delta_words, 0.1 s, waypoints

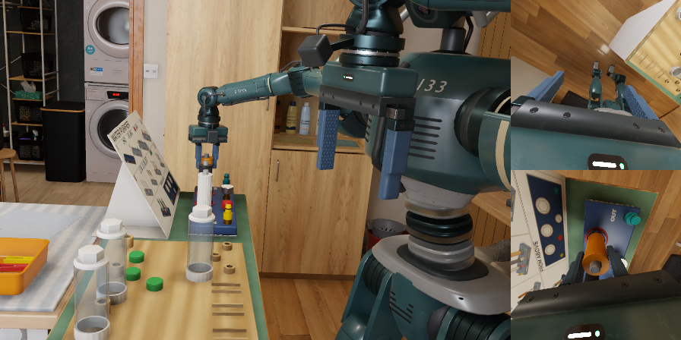R -124 387 1507, -1 100 1, 91 1 41, 40. L 124 141 557, 0 100 0, -43 0 90, 110. Base. Camera 515, 2 25 97, 100 -7 0

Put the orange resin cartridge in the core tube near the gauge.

R down 6 tipright 1 close 6 L left 1 up 1 away 1 tipaway 0 B500500500
